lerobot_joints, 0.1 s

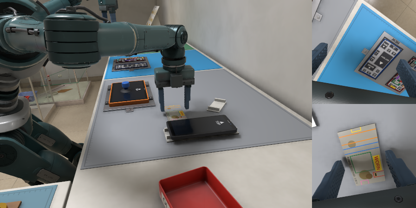R joints 94 74 -101 103 -90 83 -41, 423 -398 878, 0 1 -100, 94 -35 -1, 66. L joints 110 34 -84 104 -69 102 -106, 402 111 1078, 0 0 -100, 0 100 0, 110. Torso joints 347. Base. Camera 98 -934 1179, 40 82 -42, 89 -46 -6
{"right_j1.pos": 93.6, "right_j2.pos": 74.4, "right_j3.pos": -100.8, "right_j4.pos": 102.5, "right_j5.pos": -90.1, "right_j6.pos": 82.6, "right_j7.pos": -41.4, "right_grip.pos": 60, "left_j1.pos": 109.8, "left_j2.pos": 34.0, "left_j3.pos": -83.7, "left_j4.pos": 104.5, "left_j5.pos": -69.3, "left_j6.pos": 102.2, "left_j7.pos": -106.3, "left_grip.pos": 100, "t1.pos": 347.1, "forward.pos": 0.0, "left.pos": 0.0, "turn_left.pos": 0.0}

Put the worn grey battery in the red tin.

{"right_j1.pos": 92.6, "right_j2.pos": 74.5, "right_j3.pos": -101.1, "right_j4.pos": 102.3, "right_j5.pos": -90.6, "right_j6.pos": 81.4, "right_j7.pos": -41.7, "right_grip.pos": 60, "left_j1.pos": 109.8, "left_j2.pos": 34.0, "left_j3.pos": -83.7, "left_j4.pos": 104.5, "left_j5.pos": -69.3, "left_j6.pos": 102.2, "left_j7.pos": -106.3, "left_grip.pos": 100, "t1.pos": 347.1, "forward.pos": -0.2, "left.pos": 0.0, "turn_left.pos": 0.0}
